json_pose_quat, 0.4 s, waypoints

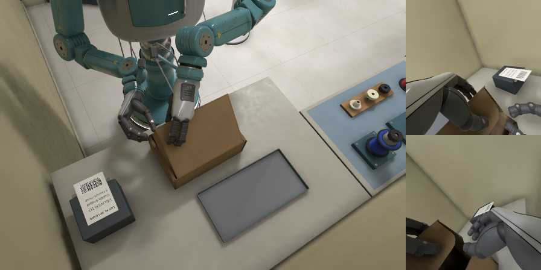R 598 -159 101, 90 43 -8, 43 -90 0, 16, tips 15 31 124, 21 62 125, 4 62 125. L 643 -106 158, 10 -35 -93, -97 17 -17, 53, tips 16 -12 125, 21 -80 126, 4 -79 125. Base. Camera 955 -173 742, -41 21 -88, 34 94 7
{"right": {"position": [0.598, -0.159, 0.101], "rotation": [0.149, -0.717, -0.164, -0.661], "gripper": 0.016, "thumb": [0.015, 0.031, 0.124], "index": [0.021, 0.062, 0.125], "middle": [0.004, 0.062, 0.125]}, "left": {"position": [0.643, -0.106, 0.158], "rotation": [0.073, 0.622, -0.760, 0.174], "gripper": 0.053, "thumb": [0.016, -0.012, 0.125], "index": [0.021, -0.080, 0.126], "middle": [0.004, -0.079, 0.125]}, "base": [0.000, 0.000, 0.000]}

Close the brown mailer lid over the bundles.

{"right": {"position": [0.588, -0.187, 0.105], "rotation": [0.141, -0.753, -0.203, -0.610], "gripper": 0.028, "thumb": [0.015, 0.025, 0.124], "index": [0.021, 0.068, 0.126], "middle": [0.004, 0.068, 0.125]}, "left": {"position": [0.635, -0.107, 0.136], "rotation": [-0.011, 0.614, -0.760, 0.211], "gripper": 0.037, "thumb": [0.015, -0.016, 0.124], "index": [0.021, -0.077, 0.126]}}
